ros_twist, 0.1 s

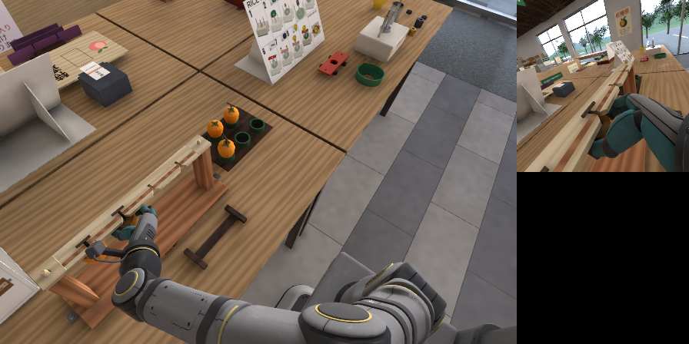R 577 180 162, 84 14 -52, 11 -99 -8, 41, tips 13 11 105, 18 64 105, 3 65 105. Base. Camera 213 255 757, 30 -49 -82, -80 -60 6

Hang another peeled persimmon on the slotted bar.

twist: {linear: {x: 0.000, y: 0.000, z: -0.010}, angular: {x: 0.00, y: 0.00, z: 0.00}}
gripper: {position: 0.027}
thumb: {thumb_x: 0.000, thumb_y: 0.000, thumb_z: 0.000}
index: {index_x: 0.000, index_y: 0.000, index_z: 0.000}
middle: {middle_x: 0.000, middle_y: 0.000, middle_z: 0.000}
cmd_vel: {linear: {x: 0.000, y: 0.000}, angular: {z: 0.00}}
